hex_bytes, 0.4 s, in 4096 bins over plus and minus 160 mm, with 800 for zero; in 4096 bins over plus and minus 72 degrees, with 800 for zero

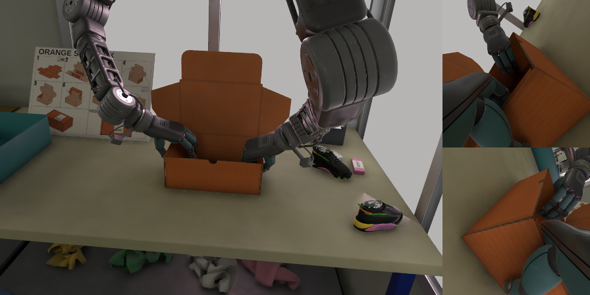R 114 464 839, 4 85 52, -100 -1 8, 5, tips 14 30 125, 20 49 124, 4 51 124, -12 52 121. L -101 446 864, 23 90 37, -97 21 9, 44, tips 14 -17 124, 20 -75 125, 4 -78 125, -12 -74 122. Base. Camera 495, 2 43 90, 100 -4 0

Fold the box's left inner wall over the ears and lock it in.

800800800800800800FFF80080080080080080080080080080080080081386482674879C858C6B8067877E27FF8647F58018537F380084A800800800800
